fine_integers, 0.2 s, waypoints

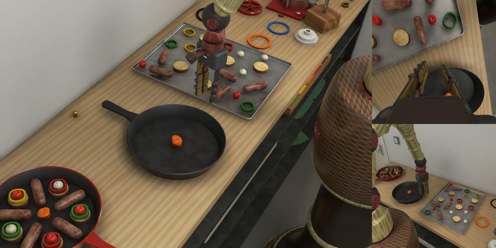R 542 -121 97, -1 1 -100, -67 74 1, 41. Base. Camera 621 1237 1226, -1 -73 -68, -100 -5 7
54182,-12118,9731,11357,-29248,-207,4104,0,0,0

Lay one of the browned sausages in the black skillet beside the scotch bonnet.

49599,-20364,8731,13355,-28351,-166,4105,6,0,2
